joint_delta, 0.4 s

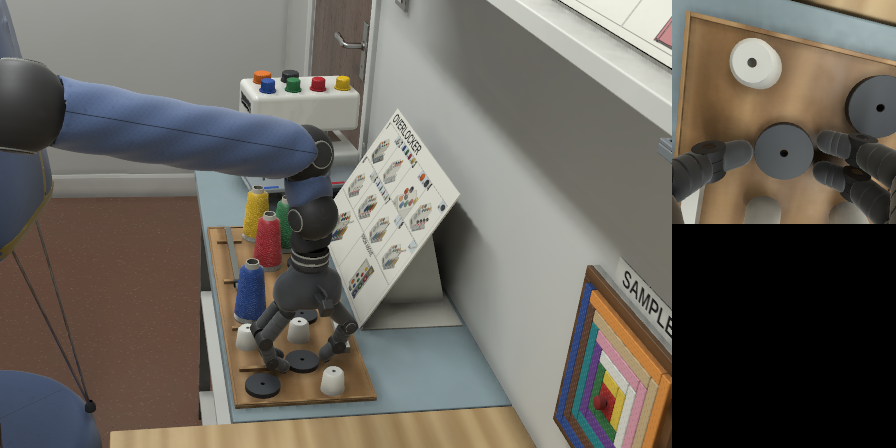R joints 126 51 -136 99 -71 19 -69, 761 -470 17, 0 0 -100, -93 -37 0, 55, tips 0 -40 165, 15 38 166, -15 38 166. Torso joints 469. Base. Camera 786 -1751 905, 1 90 -45, 100 3 8

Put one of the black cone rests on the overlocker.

R476509526497487486496490t500505494i500495494m500495494 B500500500
